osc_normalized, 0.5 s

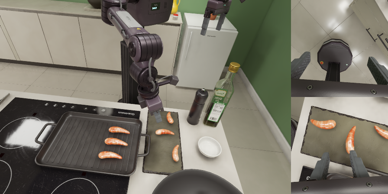R 618 -429 90, 11 29 -95, 91 -41 -1, 38. L 512 -26 308, 0 0 -100, 0 -100 0, 110. Camera 924 -775 567, -56 51 -65, 64 77 6

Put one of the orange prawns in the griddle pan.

[0.141, -0.042, -0.100, -0.063, 0.017, 0.085, 0.31, -0.002, -0.002, 0.001, 0.000, 0.000, 0.000, -1.00]
